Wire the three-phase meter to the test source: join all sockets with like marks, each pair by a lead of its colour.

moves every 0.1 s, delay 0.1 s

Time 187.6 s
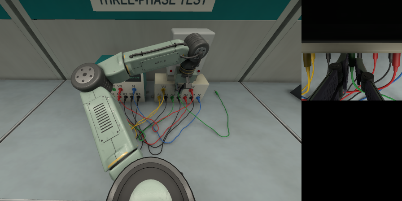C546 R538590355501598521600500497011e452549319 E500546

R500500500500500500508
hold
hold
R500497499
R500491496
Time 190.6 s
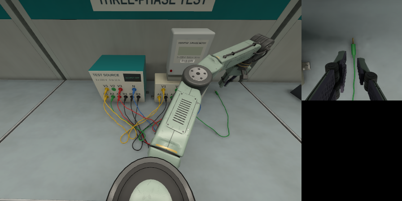C546 R617597380501598520600501492019e538554324 E500546

hold
hold
hold
R500505500
R500512500501499499500
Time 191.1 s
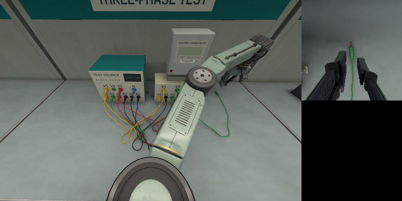C546 R618597381501598520600500492019e542555323 E500546

R500521499500497499500
R499526499500496500500
R499527499500496500500e494508505
R500525499500497500500e495508504
R500522499500498500500
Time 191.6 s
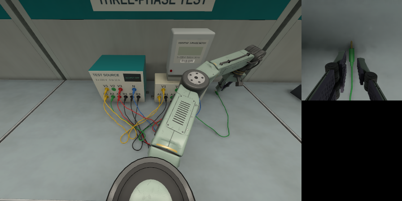C546 R618609381501598521600500497019e538559326 E500546

R500519499
R499514500
R499510500
hold
R501502500
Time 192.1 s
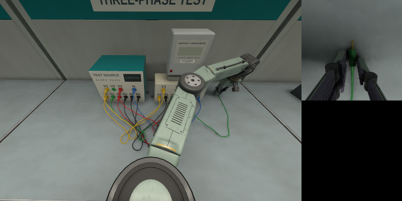C546 R618617381500598521600500498019e537563327 E500546

R501502500500500500481
hold
hold
hold
hold
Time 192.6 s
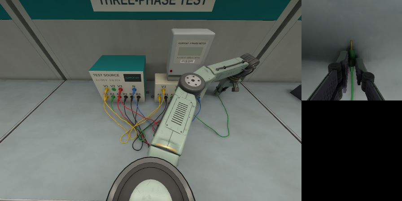C546 R618617381500598521600500498012e537563327 E500546

hold
hold
hold
R501500500
R501494498
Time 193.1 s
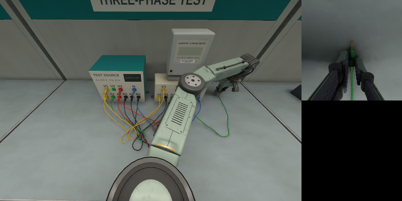C546 R618617381500598521600500498011e537563327 E500546

R501486496
R498473491
R493464485e489478500
R483463477e472473504
R472469469
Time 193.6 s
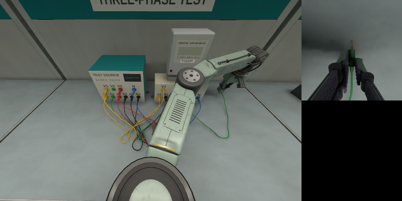C546 R616605376501598522600500498011e534557327 E500546

R464476464
R461481462
R459484461e452483503
R460484461e456483499
R460484462e458485497
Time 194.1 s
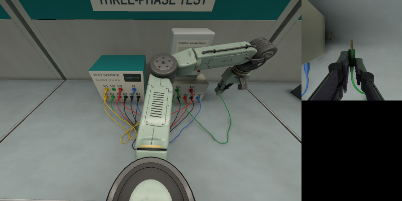C546 R597594357501597522600499498011e510547331 E500546

R459484462e459487495
R458485464e459488493
R456486467e459490491
R452489473e455494490
R448492480e451498488
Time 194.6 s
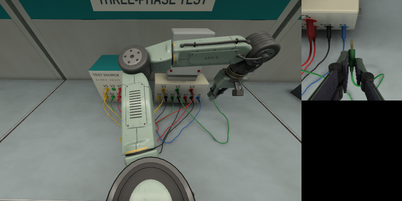C546 R575585339501597522600499498011e487539328 E500546

R444495489e448503486
R443497496e447508484
R443499501e448513482
R443500504499500501500e450516480
R443501506e451518477
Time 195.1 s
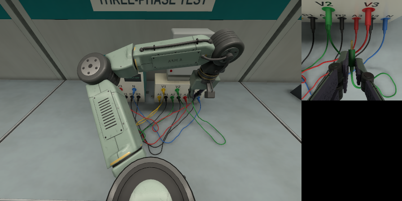C546 R546583336501598522600499498011e460542320 E500546

R441501506e452519473
R441501506e452510463
R443501506e455504457
R442501506e459506455
R443501505e464503452
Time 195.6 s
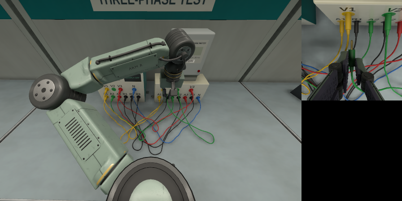C546 R516584339501598521600499498011e434549304 E500546

R442501505e467506452
R442500505e473503452
R442501506e477503452
R444501505500501501500e482507459
R443501505e485512464
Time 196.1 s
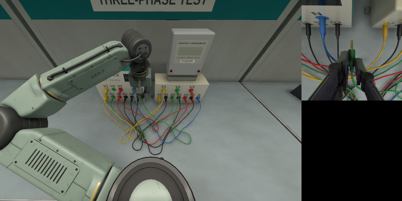C546 R486585342501598521600499498011e418552279 E500546

R442501505e489503461
R442501506e492501464
R445500505e494506474
R449501505e494512481
R456503506e496510487
